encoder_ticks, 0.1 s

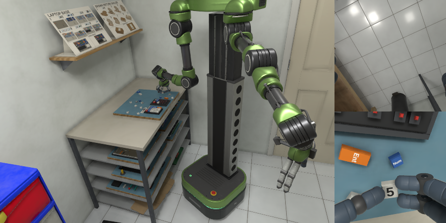R joints 84 -14 113 -27 -110 -39, 64 -541 69, -1 -37 -93, 69 -68 26, 11, tips 0 -14 129, 12 14 131, -12 14 130. L joints 50 78 3 -31 -107 -52, 468 760 295, 0 0 -100, -100 0 0, 126, tips 0 75 145, 12 -74 147, -12 -74 147. Torso joints 771. Base. Camera 1117 954 906, -51 -70 -49, -77 63 -10
2998,1888,3333,1739,800,1609,11,0,-14,129,12,14,131,-12,14,130,2613,2933,2084,1697,829,1457,126,0,75,145,12,-74,147,-12,-74,147,771,0,0,2048

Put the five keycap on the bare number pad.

3027,1834,3388,1958,780,1930,0,0,-12,128,12,11,130,-12,12,129,2613,2935,2080,1698,830,1458,126,0,75,145,12,-74,147,-12,-74,147,771,0,0,2048
